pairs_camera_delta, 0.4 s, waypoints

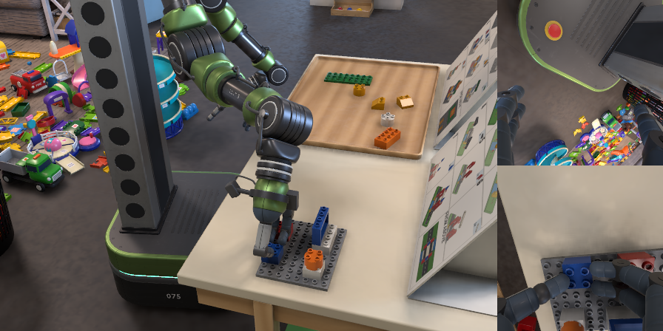R 43 151 1039, 4 85 53, 35 -50 79, 21, tips 0 -20 128, 12 18 130, -12 19 130. L -68 -153 2019, -45 76 47, -83 -15 -54, 126, tips 0 75 145, 12 -74 147, -12 -74 147. Base. Camera 1478, -6 -83 -56

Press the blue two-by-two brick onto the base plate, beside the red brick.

R: position x=-1 y=-2 z=+0 rotation rx=+0.5 ry=+0.0 rz=+0.1 grip=+4 thumb thumb_x=+0 thumb_y=-2 thumb_z=+0 index index_x=+0 index_y=+3 index_z=+0 middle middle_x=+0 middle_y=+3 middle_z=+0 | L: position x=+0 y=+0 z=-1 | base forward=+0 left=+0 turn_left=+0.0
